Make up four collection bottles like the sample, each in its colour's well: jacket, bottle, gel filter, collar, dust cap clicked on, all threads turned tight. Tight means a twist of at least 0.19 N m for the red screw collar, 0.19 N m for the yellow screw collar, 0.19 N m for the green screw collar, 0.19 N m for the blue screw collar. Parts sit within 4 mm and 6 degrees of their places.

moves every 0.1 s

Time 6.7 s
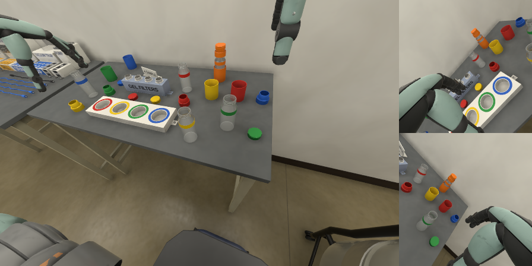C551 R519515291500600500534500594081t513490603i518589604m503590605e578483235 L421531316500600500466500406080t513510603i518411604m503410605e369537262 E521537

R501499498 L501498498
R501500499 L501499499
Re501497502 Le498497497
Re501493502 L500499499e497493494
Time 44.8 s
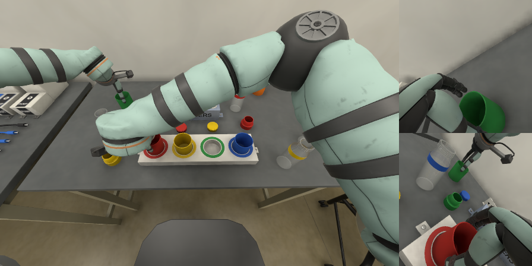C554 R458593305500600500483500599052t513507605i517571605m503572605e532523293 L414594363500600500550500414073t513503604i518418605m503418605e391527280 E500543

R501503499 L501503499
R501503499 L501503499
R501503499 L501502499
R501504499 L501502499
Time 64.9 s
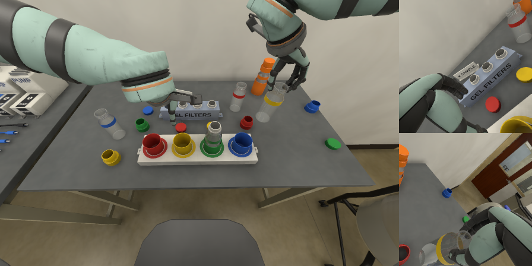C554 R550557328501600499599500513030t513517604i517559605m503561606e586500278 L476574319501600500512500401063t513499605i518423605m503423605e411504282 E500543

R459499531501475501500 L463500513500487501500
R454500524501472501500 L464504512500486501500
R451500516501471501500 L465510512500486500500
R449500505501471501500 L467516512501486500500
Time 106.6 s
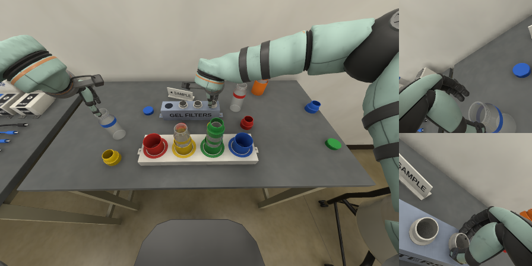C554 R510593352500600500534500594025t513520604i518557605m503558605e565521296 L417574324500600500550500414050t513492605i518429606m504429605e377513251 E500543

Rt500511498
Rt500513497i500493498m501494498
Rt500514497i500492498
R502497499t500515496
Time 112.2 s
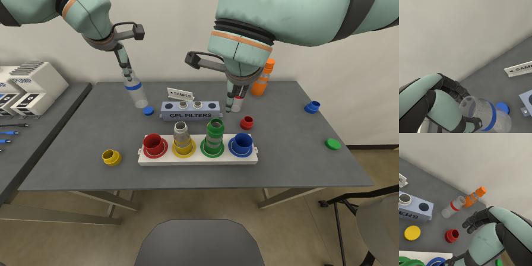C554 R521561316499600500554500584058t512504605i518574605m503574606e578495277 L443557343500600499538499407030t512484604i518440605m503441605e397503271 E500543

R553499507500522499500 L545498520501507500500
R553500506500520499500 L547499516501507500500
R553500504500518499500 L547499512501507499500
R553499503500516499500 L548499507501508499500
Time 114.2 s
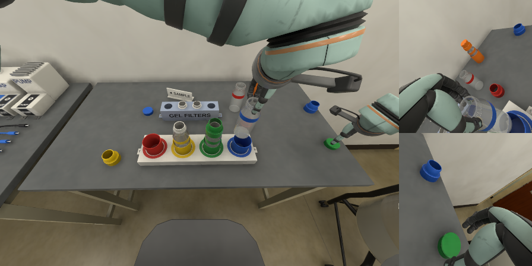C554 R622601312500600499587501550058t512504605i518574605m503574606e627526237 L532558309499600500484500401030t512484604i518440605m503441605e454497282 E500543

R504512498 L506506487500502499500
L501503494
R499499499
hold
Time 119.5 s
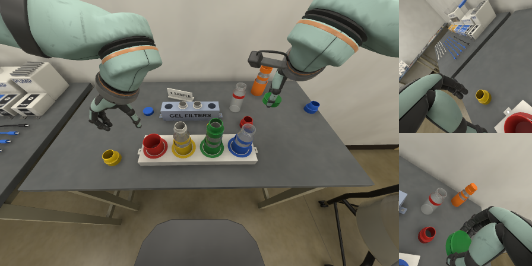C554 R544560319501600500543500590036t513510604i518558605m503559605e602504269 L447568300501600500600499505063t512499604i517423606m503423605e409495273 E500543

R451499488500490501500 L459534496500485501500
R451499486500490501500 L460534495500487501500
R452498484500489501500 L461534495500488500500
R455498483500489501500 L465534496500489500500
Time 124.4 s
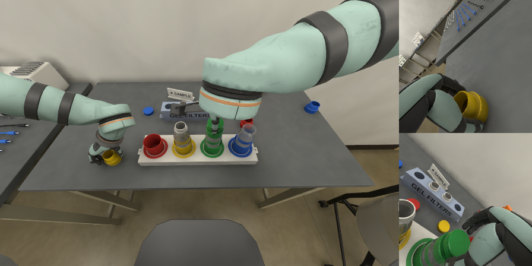C554 R509571307500600500517500598054t513505604i517571605m503572605e576503285 L421608298500600500594500534041t513488605i517433605m503435605e394519279 E500543

hold
Rt500501500
Rt500499500i500502500m500502500
R500495499t500496500i501506500m500505500 L503494499500497500500
R500489499m500505500 L506489500500492500500
R502480503 L513477501500482500500
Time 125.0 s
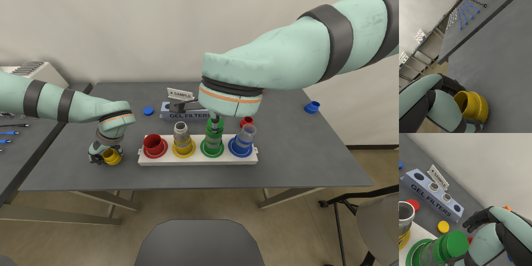C554 R509569307500600500517500598061t513503604i518576605m504576605e576502284 L422606298500600500592500540040t513488605i517433605m503435605e394519279 E500543

R504473508i500501500 L521463501500471500500
R509477520500501500500 L527455502500465500500
R515488533500503500500 L529453503500463500500
R521495541500504500500 L531453504499462500500
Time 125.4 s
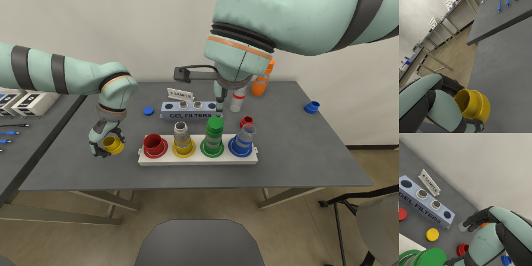C554 R512560316500600500520500598063t513502604i518577605m504577605e580501282 L433588299500600501562499579040t513488605i517433605m503437605e396514279 E500543

R525498544501503500500 L532452504499461500500
R530499542501503500500 L533453503500462500500
R535499538501504500500 L534455503500463500500
R539498534501504500500 L537464503500463500500e507498504
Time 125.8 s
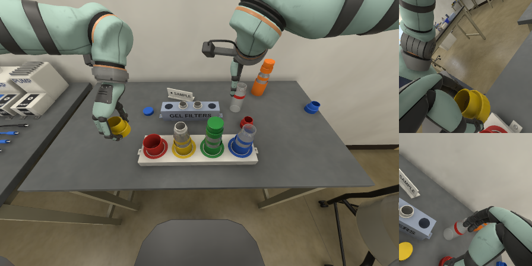C554 R525560335500600499525501597063t513502604i518577605m504577605e587505281 L447568301500600501508500600040t513488605i517433605m503437605e398511278 E500543

R542499530501504500500 L540476503500462500500e507501506
R545499525501504500500 L544492504500461499500e506506508
R548499520501504500500 L548505505500460499500e508509511
R548499515501504500500 L550511506499463499500
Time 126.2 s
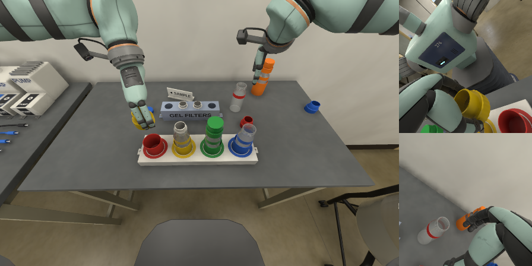C554 R545560347500600500531501595063t513502604i518577605m504577605e597509277 L467564303499600500452499587040t513488605i517433605m503437605e401512281 E500543

R545499511500503500500 L548511505500468499500
R533499506500502499500 L536509503500477499500
R518498501 L521505501500487498500
R507498499 L509502500501494498500
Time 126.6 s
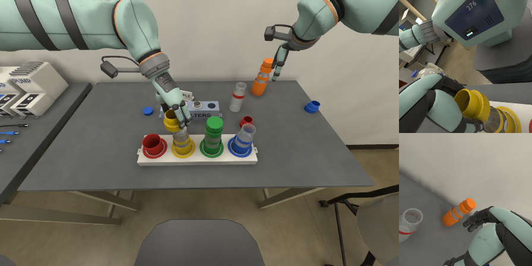C554 R559560351500600500534500594063t513502604i518577605m504577605e603511273 L482568305499600499425500566040t513488605i517433605m503437605e405514285 E500543

L501500499501498499500
hold
hold
L500499499
hold
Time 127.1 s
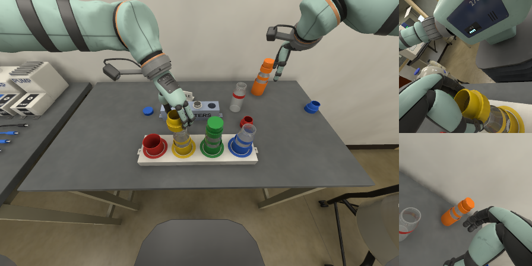C554 R560560351500600500534500594063t513502604i518577605m504577605e603511273 L483568305500600500423500564040t513488605i517433605m503437605e405514285 E500543

R499498499
R498498499 L499500498
hold
L499499499
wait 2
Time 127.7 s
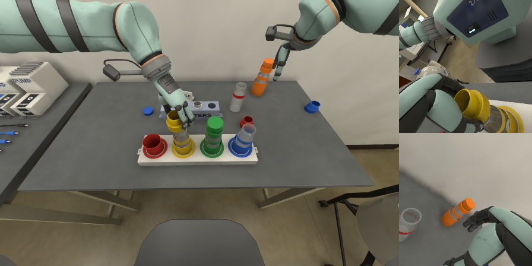C554 R560560351500600500534500594063t513502604i518577605m504577605e603511273 L483568305500600500423500564040t513488605i517433605m503437605e405515285 E500543

L501499500
L502499501
L502499501
L502501502
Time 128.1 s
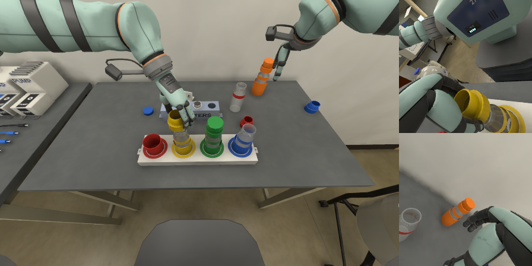C554 R560560351500600500534500594063t513502604i518577605m504577605e603511273 L484568306500600500423500564040t513488605i517433605m503437605e406515285 E500543

L502506501
L501510500
L500512500
L500512499
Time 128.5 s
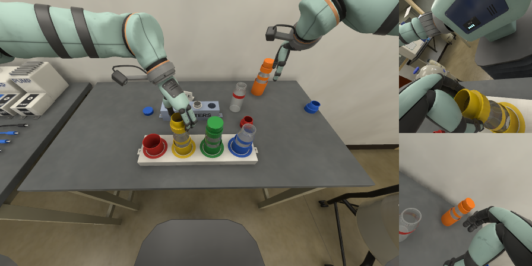C554 R560560351500600500534500594063t513502604i518577605m504577605e603511273 L484573307500600500423500564040t513488605i517433605m503437605e407517287 E500543

L500508498t502467489m501509497
L499504499
L499503499
L500505499500503500500
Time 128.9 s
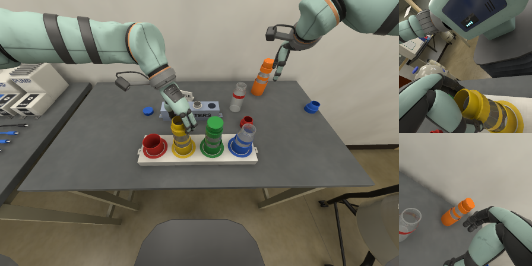C554 R560560351500600500534500594063t513502604i518577605m504577605e603511273 L484575307500600500423500564040t512488604i517434605m503437605e407518288 E500543

L500505498500518501500
L500505498500536501500
L500506498500547500500
L500505498501552500500e545495512
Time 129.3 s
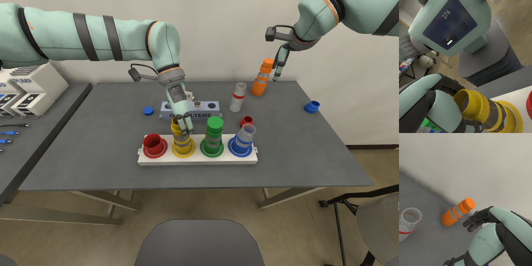C554 R560560351500600500534500594063t513502604i518577605m504577605e603512274 L485576307501600500461501592040t511488604i517434605m503437604e417519293 E500543

L499505497501554501500
L499505497501555501500
R499498499 L499505498500555501500
L498505498500554501500
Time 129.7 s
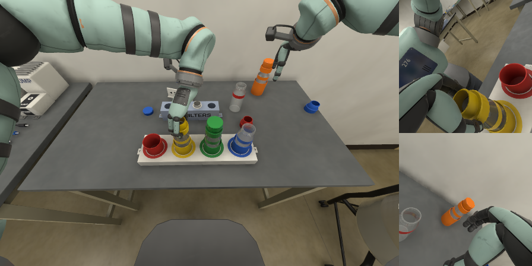C554 R560560351500600500534500594063t513502604i518577605m504577605e603511274 L484576306500600500541500591040t512488604i517434605m503437604e435513293 E500543

L497505498501555500500
L497505498501555500500
L497505499500555500500
L497505500500555500500
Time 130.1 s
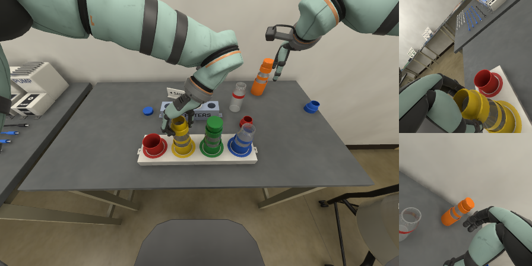C554 R560560351500600500534500594063t513502604i518577605m504577605e603512274 L484576305500600500595500531040t512488604i517434605m503437604e444503288 E500543

L497505500500555500500
L497505500500555500500
L497505501500555500500
L497505501500553500500
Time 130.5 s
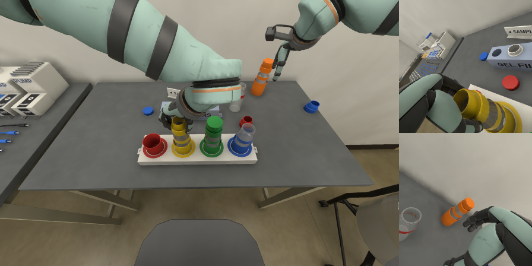C554 R560560351500600500534500594063t513502604i518577605m504577605e603512274 L483576306500600500587500451040t511488604i517434605m503437604e440496283 E500543

L497505501500545499500
L498504501499535499500
L499502500499520500500
L499500499t503475494i500517497m500508498
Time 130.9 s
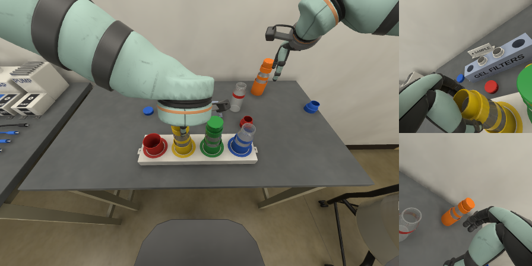C554 R560560351500600500534500594063t513502604i518577605m504577605e603512274 L483576306500600500551500414040t511488604i517434605m503437604e431494280 E500543

L499499499t501491499i500506499m500503499
L499499499500501500500t500501500i500499500m500499500
Lt500501500
Lt500501500i500498500m500498500
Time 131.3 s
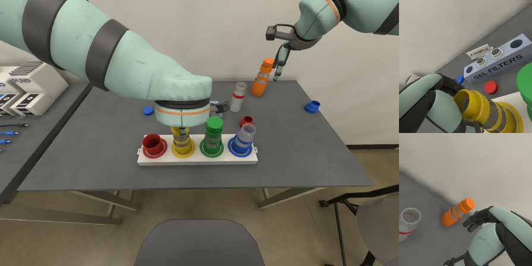C554 R560560351500600500534500594063t513502604i518577605m504577605e603511273 L482576306500600500550500413044t511490604i518432605m503436604e431493279 E500543

Lt500501500i500498500m500497500
Lt500506499i500494500m500494500
L500498499t501508500i500492500m501492500
Lt501505500i500494500m501493500
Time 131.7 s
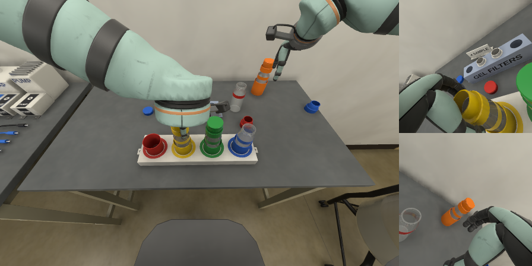C554 R560560351500600500534500594063t513502604i518577605m504577605e603511273 L483576306500600500550500413057t511497604i518425605m503429604e431493279 E500543

Lt501501501i500499500m500496501
Lm500498501
hold
hold
L498494499500496500500t501505500i500495500m500495500
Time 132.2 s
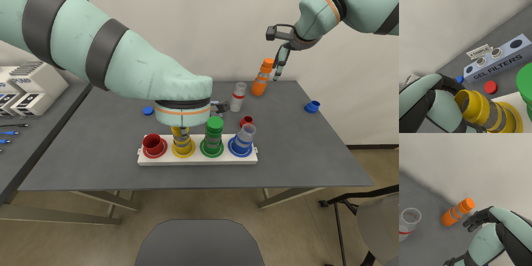C554 R560560351500600500534500594063t513502604i518577605m504577605e603511273 L483576306500600500550500413058t512496605i518425605m503425605e431493279 E500543

L498488499500490500500
L497476499500480500500
L497467499500471500500t500501500
L497471498500466500500
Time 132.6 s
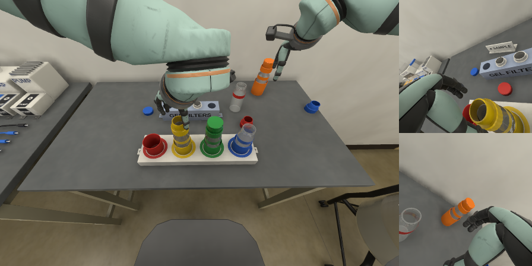C554 R560560351500600500534500594063t513502604i518577605m504577605e603511273 L482566306500600500573500431068t513501605i518420605m503421605e433489276 E500543

L496480498500463500500
L495490499500462500500
R498499499 L495497499500463501500
R492498495500497500500 L495499499500463501500
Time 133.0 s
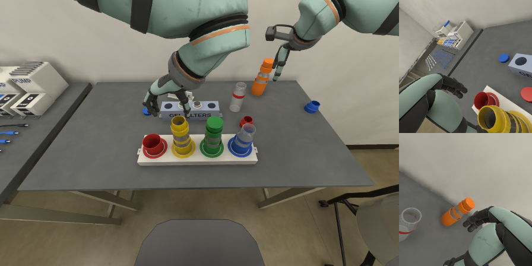C554 R559560350500600500533500594063t513502604i518577605m504577605e603511273 L480561305500600500599500490068t513501605i518420605m503421605e440489276 E500543

R484497490500492500500 L495499499500463500500
R471496482500485500500 L494499498499463500500
R459495476500480500500 L493499498498463499500
R454495473500477500500 L493499499493464496500
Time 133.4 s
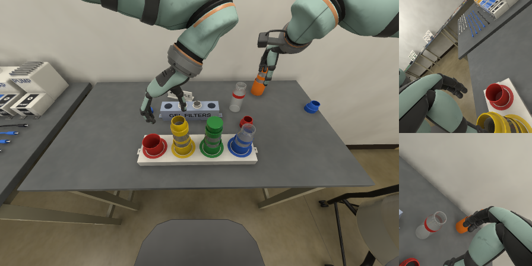C554 R545559342501600500509500600063t513502604i518577605m504577605e602510273 L478561305502600497589499546068t513501605i518420605m503421605e440493280 E500543

R452495472500476501500 L493500500487467492500
R452496472500475501500 L492500501484470487500
R452497472500475500500 L491500500483472483500
R452498471499475500500 L491500499484473479500
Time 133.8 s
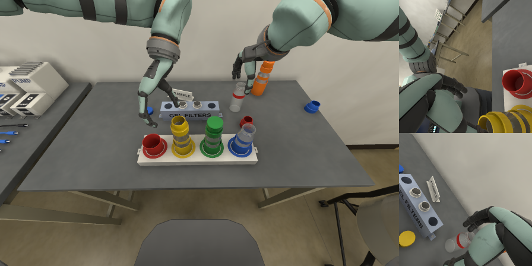C554 R525558330501600501472500596063t513502604i518577605m504577605e600510275 L476561305529593479558500581068t513501605i518420605m503421605e427502286 E500543

R451499471499475501500 L490501498486474477500
R452501472500476501500 L490506498488476475500e450527496
R452503471500475500500 L491514497489477472500e450529491
R453506471499475500500 L492527497491478470500
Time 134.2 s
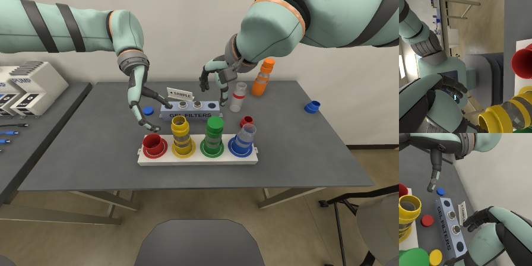C554 R504559318501600500438500579063t513502604i518577605m504577605e592510281 L473565305570569483524500597068t513501605i518420605m503421605e405515284 E500543

R453507472499476501500 L491539497494479469500
R455507474499477501500 L491544496497481469500
R459507476500478501500e472505515 L492542495500482472500
R472504482500484501500e480504510 L494529496501486483500
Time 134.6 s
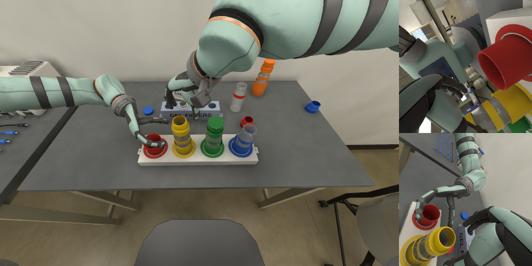C554 R486563307501600500416501554063t513502604i518577605m504577605e580511288 L471582304594533505495501600068t513501605i518420605m503421605e387533277 E500543

R485501489500491501500 L496515496501491493500
R496500494 L500505497501496498500
hold
hold
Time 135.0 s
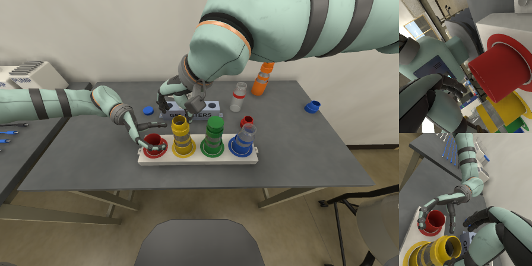C554 R483563306500600500413500550063t513502604i518577605m504577605e577512290 L470585304595529510489500599068t513501605i518420605m503421605e383537275 E500543

R500499500 L501499499500500500500
hold
R500501499 L504499499
R501504498 L508500499
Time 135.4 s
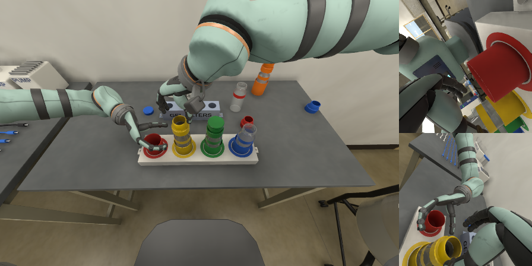C554 R483564306500600500413500550063t513502604i518577605m504577605e577512290 L471585304595529510489500599068t513501605i518420605m503421605e384537275 E500543

R502511498 L515503500
R502517499 L521505501e513504514
R502520499 L524505502e515504515
R501520499t500504500i500497500m500497500 L523505501t500498500i500504500m500503500e513506513
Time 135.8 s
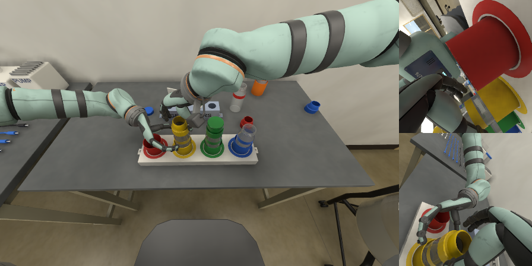C554 R483571306500600500413500550063t513502604i518577605m504577605e577515291 L478588305595529510490500599068t513501605i518420605m503421605e388539280 E500543

R501513499t500506500i500494500m500495500 L516503500t500495500i500506500m500505500e512505511
R501506499t500506500m500495500 L509501500i500506500m500505500
R500502498t500505500i500494500m500495500 L505499499t500496500i500506500m500505500
Rt500505500i500495500m500495500 Lt500496500i500506500m500505500
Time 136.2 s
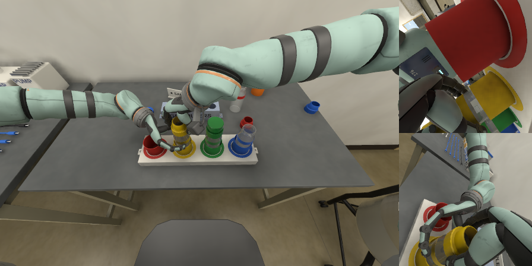C554 R483576306500600500413500550050t513508604i518570605m504571605e576518293 L483589306595529510489500599056t513496605i518428605m503427605e391540283 E500543

Rt500505500i500495500m500495500 Lt500496500i500506500m500505500
Rt500505500i500495500m500495500 L500499499t500496500i500506500m500505500
Rt500499500i499500500m500495500 Lt500496500i500505500m500505500
Rt500507500i500496500m500499500 Lt500496500i500500501m500505500
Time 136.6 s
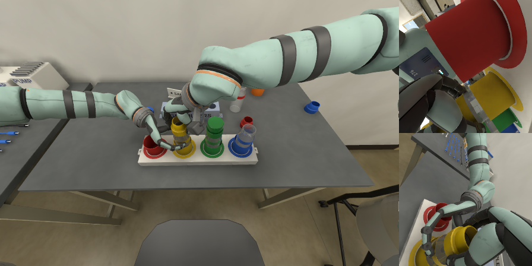C554 R483576306500600500413500550046t513509604i518567605m504567605e576518293 L483589306595529510489500599047t513493605i518433605m503433605e391540283 E500543

Rt501520497i500489498m500496499 Lt500501500m500505500
Rt502532492i500481496m500492498 Lt500494500i500505500m500502500
Rt503533491i499480495m500489497 Lt501480498i500513498m500505499
Rt503533490i499478495m500487497 Lt502468493i500520495m500509497
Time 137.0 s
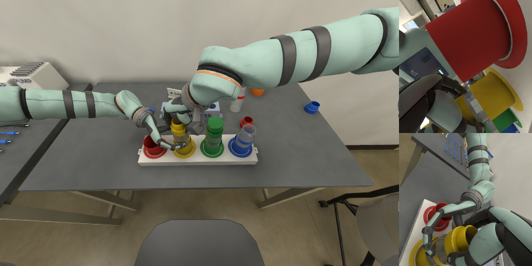C554 R483576306500600500413500550041t513512604i518566605m503567605e576518293 L483589306595529510489500599044t513491605i518435606m503434605e391540283 E500543

Lt502466492i499520495m500510497
Lt503466491i499522494m500512497
hold
R502499499 L502498498m501512497
hold
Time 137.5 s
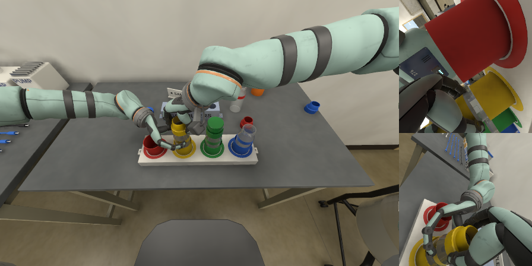C554 R483576306500600500413500550041t513513605i519566605m503567605e577518293 L483589306595529510489500599041t513490605i517436605m503436605e391540283 E500543

hold
hold
R500499500500519500500t502531491
R500499500500538500500t502530491i499480495m501488497
R500499499500548500500
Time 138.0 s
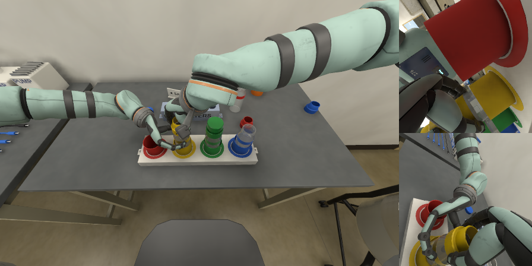C554 R483576306500600500431500572041t513512604i519565605m503567605e572514292 L483589306595529510489500599041t513490605i518436605m504436605e391540283 E500543

R499499499500553499500t502530492i498481496m500489497
R499499500500555499500t503529492
R500499500501555500500
R501499499501555499500
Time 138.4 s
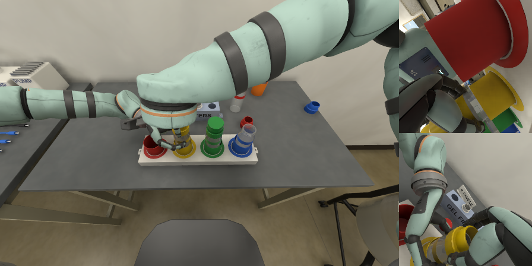C554 R483576307499600499507501600041t512512604i518566605m503567605e552506290 L484589306595529510490500599041t513490605i518436605m504436605e392540283 E500543

R501499499500555499500
R501499499500555500500e460507495
R502499499500554499500
R502499499500554499500 L501498500
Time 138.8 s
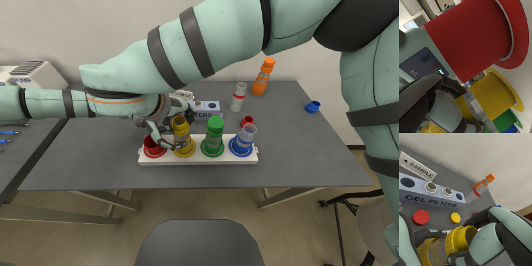C554 R484575307500600500579500561041t513512604i518566605m503567605e534507287 L484589305595529510490500599041t513489605i518436605m504435605e391540283 E500543

R501499499500554500500
R501499498500554500500e484520504
R502499498500554500500
R502500498500554500500
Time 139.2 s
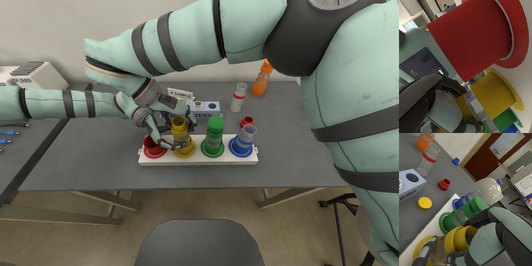C554 R484576307500600500598500481041t513512604i518566605m503567605e527514288 L484589306595529510489500599041t512489605i518436605m504435605e392540283 E500543

R502500499500554500500
R501500499500554501500
R502500498500554501500t501528493i499481496e529536522
R502500498500554500500
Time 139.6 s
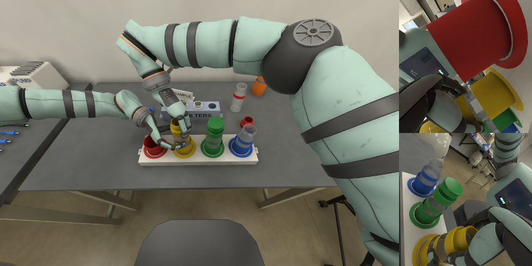C554 R484576306500600500551500414041t513512604i518566605m503566605e535527295 L483589306595529510489500599041t512489605i518436605m504435605e392540283 E500543

R502500499501554500500e539548518
R502499499501555500500
R501500498501555501500
R501500498501555501500
